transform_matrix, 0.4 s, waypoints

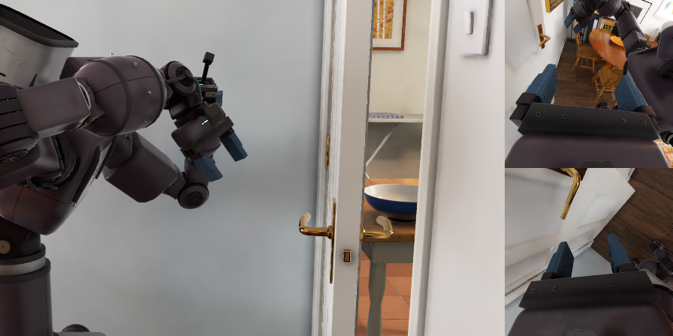R 528 -343 1131, 58 -2 -82, -69 -55 -47, 57. L 465 117 1210, -5 -100 -8, -100 5 5, 94. Camera 498 -1475 1340, 7 98 -19, 100 -7 2
right matrix: 0.444 -0.687 0.575 0.528 -0.833 -0.553 -0.017 -0.343 0.330 -0.472 -0.818 1.131; gripper: 0.057
left matrix: 0.050 -0.997 -0.053 0.465 -0.087 0.048 -0.995 0.117 0.995 0.055 -0.084 1.210; gripper: 0.094

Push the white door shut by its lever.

right matrix: 0.141 -0.779 0.611 0.586 -0.972 -0.226 -0.064 -0.333 0.188 -0.585 -0.789 1.106; gripper: 0.050
left matrix: 0.050 -0.997 -0.053 0.465 -0.086 0.049 -0.995 0.117 0.995 0.055 -0.084 1.210
